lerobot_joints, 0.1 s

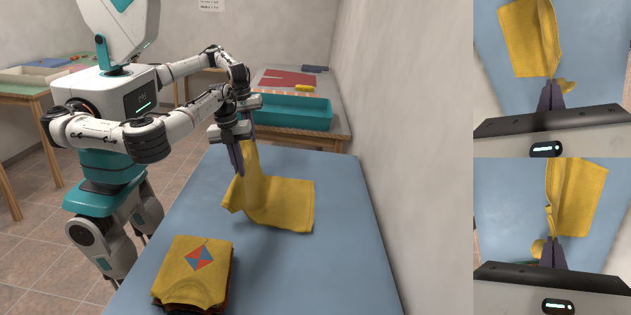R joints 99 22 -88 100 84 -90 -12, 489 -50 179, 26 0 -97, 97 0 26, 3. L joints 109 48 -100 111 90 -83 -26, 484 200 184, 26 0 -97, -97 0 -26, 2. Torso joints 357. Base. Camera 639 -863 691, -17 86 -49, 98 21 3
{"right_j1.pos": 98.8, "right_j2.pos": 22.1, "right_j3.pos": -88.2, "right_j4.pos": 99.9, "right_j5.pos": 84.2, "right_j6.pos": -90.3, "right_j7.pos": -12.3, "right_grip.pos": 2, "left_j1.pos": 108.9, "left_j2.pos": 47.7, "left_j3.pos": -99.5, "left_j4.pos": 111.4, "left_j5.pos": 90.0, "left_j6.pos": -82.8, "left_j7.pos": -26.4, "left_grip.pos": 2, "t1.pos": 357.2, "forward.pos": 0.0, "left.pos": 0.0, "turn_left.pos": 0.0}

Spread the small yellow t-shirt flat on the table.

{"right_j1.pos": 98.7, "right_j2.pos": 22.1, "right_j3.pos": -88.2, "right_j4.pos": 99.8, "right_j5.pos": 84.5, "right_j6.pos": -90.4, "right_j7.pos": -13.4, "right_grip.pos": 0, "left_j1.pos": 108.9, "left_j2.pos": 47.6, "left_j3.pos": -99.4, "left_j4.pos": 111.3, "left_j5.pos": 90.3, "left_j6.pos": -83.0, "left_j7.pos": -27.5, "left_grip.pos": 0, "t1.pos": 357.2, "forward.pos": 0.0, "left.pos": 0.0, "turn_left.pos": 0.0}
